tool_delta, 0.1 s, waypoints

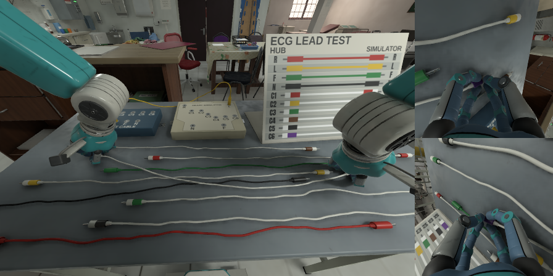R 363 283 204, 58 79 20, -76 44 48, 9, tips 0 -8 124, 15 0 123, 0 15 122, -9 0 124. L -318 283 261, -60 79 11, -68 -44 -58, 10, tips 0 9 124, 15 0 123, 0 -15 122, -8 0 124. Base. Head -2 41. Camera 1150, 0 66 75, 100 0 0

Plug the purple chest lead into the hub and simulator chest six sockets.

R502502504500500500493t500507496i493500497m500494498r510500495 L503498503500500500490t500487492i484500492m500516492r520500488 B500500501 E505497
